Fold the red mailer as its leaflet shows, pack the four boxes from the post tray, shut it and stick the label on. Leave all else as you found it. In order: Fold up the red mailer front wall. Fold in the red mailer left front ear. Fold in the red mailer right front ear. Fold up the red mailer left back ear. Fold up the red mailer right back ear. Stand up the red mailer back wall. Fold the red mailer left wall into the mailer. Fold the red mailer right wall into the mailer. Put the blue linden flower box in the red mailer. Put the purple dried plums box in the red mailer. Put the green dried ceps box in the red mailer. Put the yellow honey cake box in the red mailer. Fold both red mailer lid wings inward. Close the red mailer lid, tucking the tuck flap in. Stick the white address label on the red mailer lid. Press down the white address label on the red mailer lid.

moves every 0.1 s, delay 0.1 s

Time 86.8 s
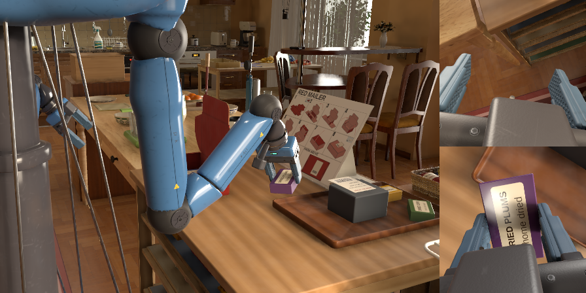C516 R541606544530587540589490455057e469605488 L393598619561574527497537407094e364603543

R440502526504516507500
R443502531504517507500
R448503537503517506500
R453504544502515506500
R458505549502514506500
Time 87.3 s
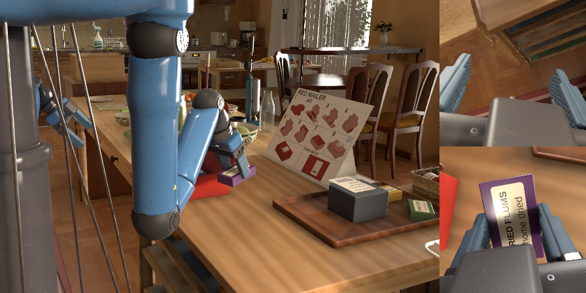C516 R510606559534587535570502429057e465605483 L393598619561574527497537407094e364603543

R462506553503513506500
R467506555503512505500
R470506557502512504500
R474507559502511504500
R478507556503510504500
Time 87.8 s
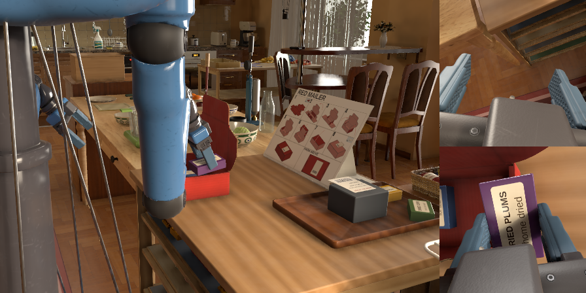C516 R490608587535589530549510414057e466602507 L393598619561574527497537407094e364603543

R487504536502506503500
R495502513
hold
hold
hold
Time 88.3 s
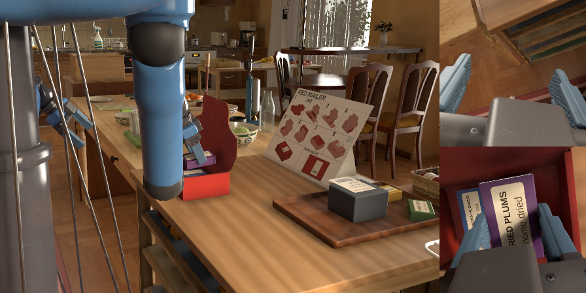C516 R484610602534589529540514410057e464598519 L393598619561574527497537407094e364603543

hold
R499503504
hold
R500502502
hold
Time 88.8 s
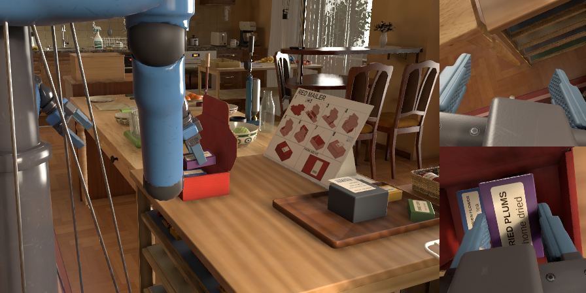C516 R484610602534589529540514410057e464598519 L393598619561574527497537407094e364603543

hold
hold
R501515504492501501500
R502529505485501502500
R501534504488501502500
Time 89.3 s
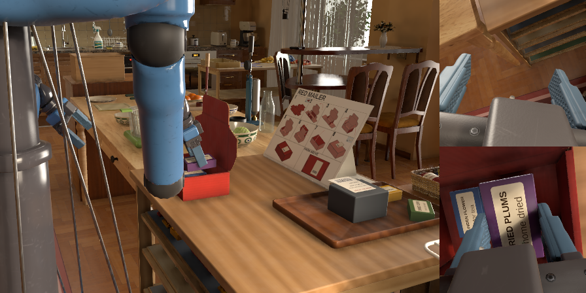C516 R485614603533592522540507408057e464598521 L393598619561574527497537407094e364603543

R500533502494500501500
R500528501498500501500
R500522501
R499518501500500500500
R499515502499500500517
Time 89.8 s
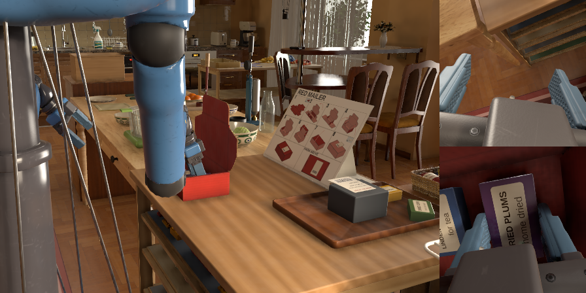C516 R485629603531594514539500408057e465597522 L393598619561574527497537407094e364603543

R499509502
R500503502500500500500
hold
hold
R499502502
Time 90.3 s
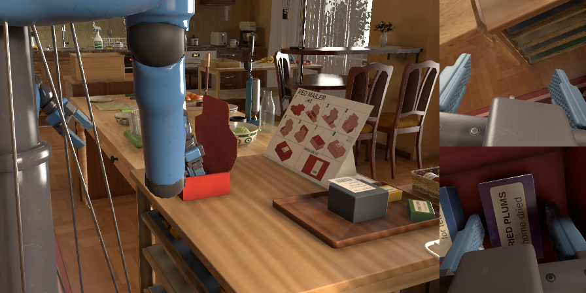C516 R485632603532594513539500408074e465597521 L393598619561574527497537407094e364603543

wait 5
R500502501
hold
hold
hold
R500474502501500500500
R501449498503500499500
